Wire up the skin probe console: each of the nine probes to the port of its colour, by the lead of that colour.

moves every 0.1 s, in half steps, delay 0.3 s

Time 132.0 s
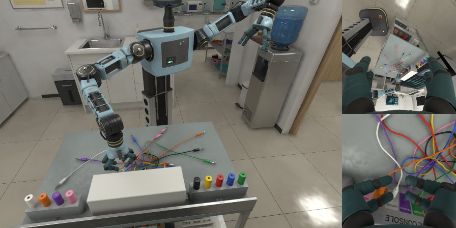C534 R451657383501600496584502554020t519481609i519518609m481519610r481482609e409583448 L605562491467591477558500418112t519566631i519434631m481434631r481566631e607535576

R579494634504408501500
R575498637504408501500
R570500640504406501500
R562504643504406501500
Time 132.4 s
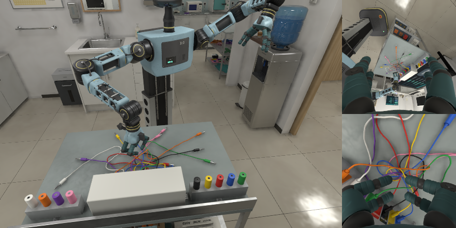C534 R467654405500600496539503592020t519481609i519518609m481518609r481482609e406578450 L605562491467591477558500418112t519566631i519434631m481434631r481566631e607535576

R554508642504408499500
R541516640504408499500
R527526623504412499500
R516538603504420499500
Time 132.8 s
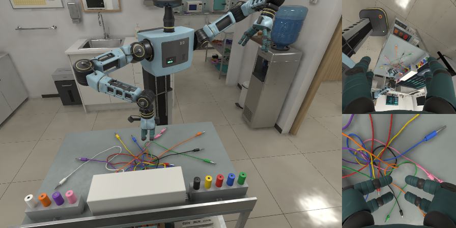C534 R477654425500600498493502600020t519481609i519518609m481518609r481482609e407580450 L605562491467591477558500418112t519566631i519434631m481434631r481566631e607535576

R507548566502442500500
R503550534502466500500e510528499
R498536514e506512497
R499518504
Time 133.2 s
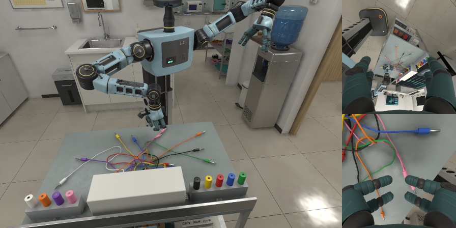C534 R483659448500600499440501580020t519481609i519518609m481518609r481482609e409587449 L605562492467591477558500418112t519566631i519434631m481434631r481566631e607535576

hold
hold
hold
hold
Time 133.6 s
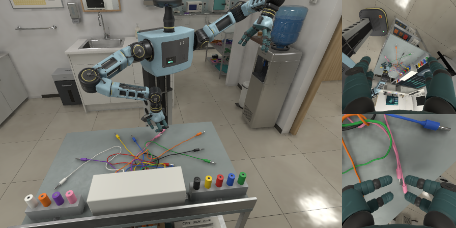C534 R483665451500600500432500574020t519481609i519518609m481518609r481482609e410589449 L605562491467591477558500418112t519566631i519434631m481434631r481566631e607535576

hold
R498500500
hold
hold
R498500502
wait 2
R494514497500496500500
R488532489500490500500
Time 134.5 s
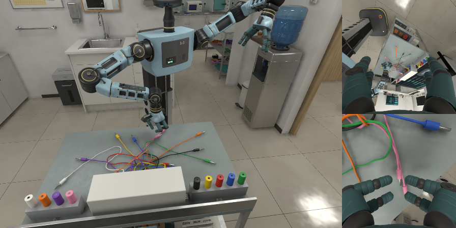C534 R483665451500600500432500574020t519481609i519518609m481518609r481482609e410589449 L605562491467591477558500418112t519566631i519434631m481434631r481566631e607535576

R484554484500486500500
R481564480500484500500
R484560484498488500500
R489550491498492500500
R495536497
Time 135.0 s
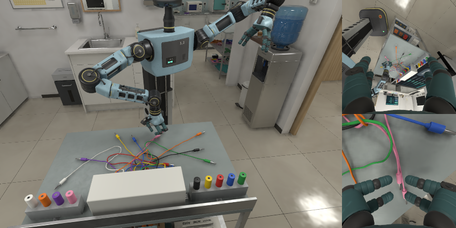C534 R482670449500600500429500571020t519481609i519518609m481518609r481482609e409590449 L605562491467591476558500418112t519566631i519434631m481434631r481566631e607535576

R498526500
R498516502
hold
hold
